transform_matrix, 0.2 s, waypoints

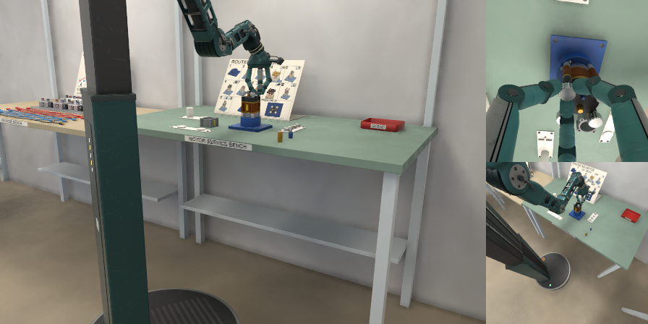R 516 291 1001, 0 -1 -100, -99 -12 0, 16, tips 0 -16 152, 14 8 151, -14 8 152. Base. Camera -300 -1184 1166, 43 86 -26, 89 -45 0
matrix: 0.121 -0.993 -0.003 0.516 -0.993 -0.121 -0.007 0.291 0.007 0.004 -1.000 1.001; gripper: 0.016; thumb: 0.000 -0.016 0.152; index: 0.014 0.008 0.151; middle: -0.014 0.008 0.152
base: 0.000 0.000 0.000

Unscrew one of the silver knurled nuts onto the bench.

matrix: 0.365 -0.931 0.003 0.516 -0.931 -0.365 0.000 0.290 0.001 -0.003 -1.000 1.002; gripper: 0.002; thumb: 0.000 -0.014 0.151; index: 0.012 0.006 0.150; middle: -0.011 0.006 0.150
